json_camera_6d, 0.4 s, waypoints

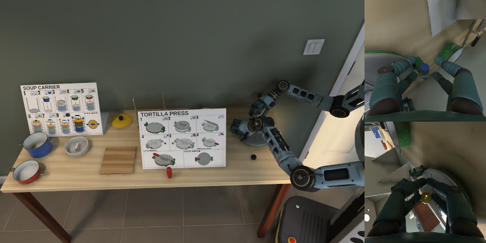R 400 -37 1423, -70 71 9, 61 53 59, 0, tips 19 -5 131, 19 8 131, -19 19 132, -19 -16 132. L 290 44 1356, -38 15 91, -81 -53 -25, 34, tips 18 25 131, 19 -25 131, -19 -25 131, -19 25 131. Base. Camera 1080, -4 -70 -71
{"right": {"position": [0.400, -0.037, 1.423], "rotation": [-0.370, -0.473, 0.800, 0.607, 0.528, 0.593], "gripper": 0.000, "thumb": [0.019, -0.005, 0.131], "index": [0.019, 0.008, 0.131], "middle": [-0.019, 0.019, 0.132], "ring": [-0.019, -0.016, 0.132]}, "left": {"position": [0.290, 0.044, 1.356], "rotation": [-0.442, 0.837, -0.323, -0.812, -0.526, -0.251], "gripper": 0.034, "thumb": [0.018, 0.025, 0.131], "index": [0.019, -0.025, 0.131], "middle": [-0.019, -0.025, 0.131], "ring": [-0.019, 0.025, 0.131]}, "base": [0.000, 0.000, 0.000]}

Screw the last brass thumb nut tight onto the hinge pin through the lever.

{"right": {"position": [0.322, -0.038, 1.436], "rotation": [-0.232, -0.334, 0.913, 0.682, 0.614, 0.398], "gripper": 0.000, "thumb": [0.019, -0.003, 0.130], "index": [0.019, 0.005, 0.130], "middle": [-0.019, 0.011, 0.130], "ring": [-0.019, -0.009, 0.129]}, "left": {"position": [0.290, 0.044, 1.355], "rotation": [-0.434, 0.843, -0.317, -0.819, -0.516, -0.250], "gripper": 0.033, "thumb": [0.018, 0.025, 0.131], "index": [0.019, -0.025, 0.131], "middle": [-0.019, -0.024, 0.131], "ring": [-0.019, 0.024, 0.131]}, "base": [0.000, 0.000, 0.000]}
